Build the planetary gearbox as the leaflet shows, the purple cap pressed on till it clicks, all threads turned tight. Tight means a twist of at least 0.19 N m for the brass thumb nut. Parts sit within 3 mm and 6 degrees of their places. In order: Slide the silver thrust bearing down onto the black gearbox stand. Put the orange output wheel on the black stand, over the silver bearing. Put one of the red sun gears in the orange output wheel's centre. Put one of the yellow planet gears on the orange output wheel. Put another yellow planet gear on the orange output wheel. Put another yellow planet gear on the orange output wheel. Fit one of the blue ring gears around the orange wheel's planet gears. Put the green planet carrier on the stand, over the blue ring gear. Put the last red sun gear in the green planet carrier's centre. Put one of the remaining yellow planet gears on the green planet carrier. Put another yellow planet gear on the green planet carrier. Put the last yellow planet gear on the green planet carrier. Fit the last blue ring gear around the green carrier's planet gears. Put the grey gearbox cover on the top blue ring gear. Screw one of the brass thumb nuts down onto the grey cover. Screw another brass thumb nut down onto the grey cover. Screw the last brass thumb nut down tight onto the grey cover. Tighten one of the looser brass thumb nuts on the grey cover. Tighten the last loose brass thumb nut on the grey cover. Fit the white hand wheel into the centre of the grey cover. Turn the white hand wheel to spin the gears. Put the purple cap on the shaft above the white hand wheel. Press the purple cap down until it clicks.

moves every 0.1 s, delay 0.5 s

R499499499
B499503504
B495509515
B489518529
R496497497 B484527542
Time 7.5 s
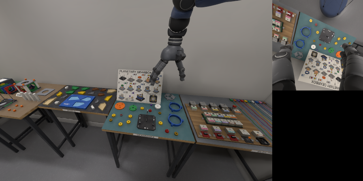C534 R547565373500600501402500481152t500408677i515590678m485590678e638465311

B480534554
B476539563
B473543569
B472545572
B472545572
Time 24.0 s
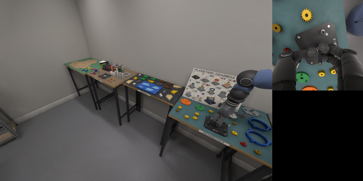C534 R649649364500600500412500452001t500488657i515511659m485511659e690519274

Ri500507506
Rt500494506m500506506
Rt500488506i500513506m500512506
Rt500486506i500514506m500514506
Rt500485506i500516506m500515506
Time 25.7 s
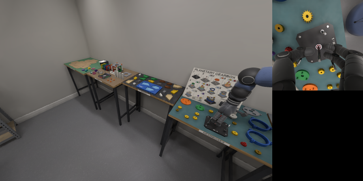C534 R649642364500600500412500452027t500480659i515529666m485529666e688514271

hold
hold
hold
Rt500492508i500508507m500508507
Rt500472518i500530518m500531518
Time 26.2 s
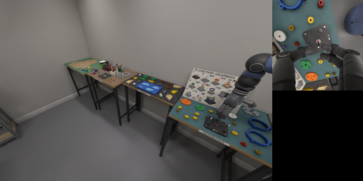C534 R649627364500600500412501452015t500481659i515518661m485518661e686505268

Rt500444520i500549519m500550520
Rt500442511i500557511m500557511
Rt500455500i500540501
Rt500477496i500525497m500525497
Ri500512497m500512497
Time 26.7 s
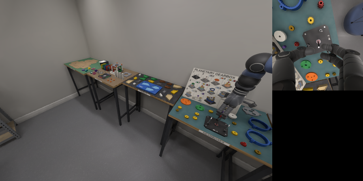C534 R649627364500600500412500452023t500477663i515522665m485522664e686505268

hold
R498498500500501500500t500504499i500497499m500497499
R495494507500505500500t500512500i500489500m500489500e498500509
R492491516500509500500t500512500i500488500m500488500e492491518
R490493522500511500500t500511500i500489500m500489500e488485524
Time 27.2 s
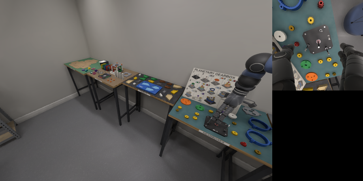C534 R649627364500600500412500452152t500410677i515586679m485586679e686505268

R489497523500512500500t500507500i500489500m500489500e490493526
R488500524501512500500t500506500i500489500m500489500e494503525
R489502525501513500500t500505500i500489500m500489500
R488504527501515500500t500506500i500489500m500489500
R487506528501515500500t500507500i500489500m500489500e489501532
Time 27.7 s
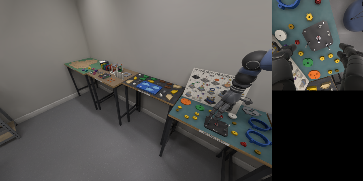C534 R647625369500600500408500461135t500420677i515578679m485578678e684503272

R486507530500516500500t500508500i500489500m500489500e480488536
R484508533501517500500t500509500i500489500m500489500e470479541
R483509535501518500500t500509500i500490500m500490500e465478542
R483509538501520500500t500509500i500495500m500495500e470491542
R482510541501522500500t500509500i500496500m500496500e478506541
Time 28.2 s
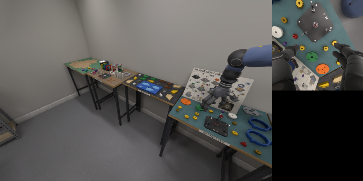C534 R641626384500600500401500486109t500430677i515562678m485562678e678500287

R482512542502522501500t500509500e481514541
R481512543502522500500t500498500i500499500m500499500e480517540
R482510540501521500500t500503499i500494499m500494499e480517537
R484508534501519500500t500504500i500499500m500499500
R488507527502514500500t500507499i500496499m500496499
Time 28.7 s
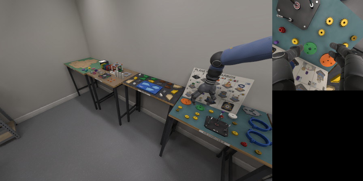C534 R632632403501600499402501521083t500443677i515549678m485548678e662491310

R492508518502509500500t500514498i500492499m500492499
R496506510501506500500t500501500i500502500m500502500
hold
R499498499
hold
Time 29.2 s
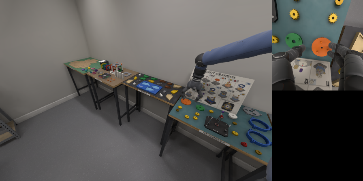C534 R622639425500600499417501556072t500450677i515545678m485545678e649497330

hold
R500502500
R500507501
R499511500
R499514499
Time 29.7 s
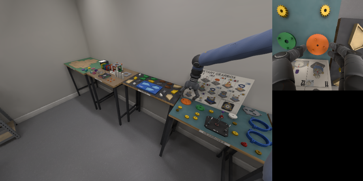C534 R621642429500600500422500562070t500453677i515546678m485546678e646500335

R499510499
R499503499
hold
hold
Rt500501500i500499500m500499500
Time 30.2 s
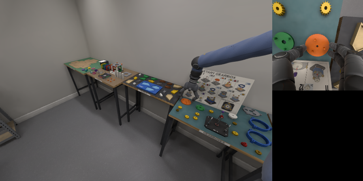C534 R621646429500600500422501562071t500452677i515546678m485546678e646502336

Rt500505500i500495500m500495500
hold
Rt500505500i500495500m500495500
Rt500505500i500495500m500495500
Rt500509498i500493499m500493499
Rt500525493i500482496m500482496
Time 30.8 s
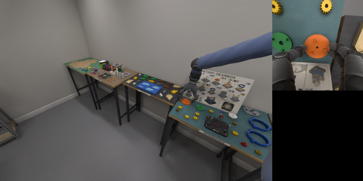C534 R621648430500600500422500562071t500453677i515546678m485546678e646503337

Rt500538487i500472493m500472493
Rt500537488m500473493
Rt500535489i500473494m500474494
R499498499t500534490i500474494m500475494
R499496499t500532490i500475494m500476494
R499495499i500476494m500477494
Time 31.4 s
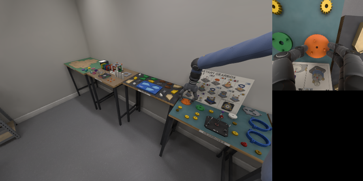C534 R621648430500600500422500562061t500457677i515541678m485541678e646503337

R501490495t500531491i500477494m500477495
R503484488t500530491m500478495
R507480479500501500500
R511480470500502500500
R514480464500502500500
R516480459500502500500
